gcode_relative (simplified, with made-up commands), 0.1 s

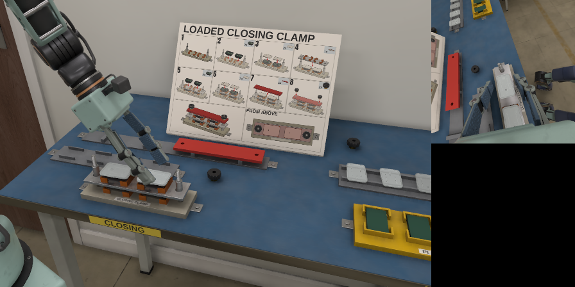R 384 22 95, 20 -53 -83, -94 -35 0, 57. Base. Camera -45 -455 549, 68 50 -54, 59 -81 0

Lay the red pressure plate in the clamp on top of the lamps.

G91 G1 X12.9 Y-0.5 Z8.7
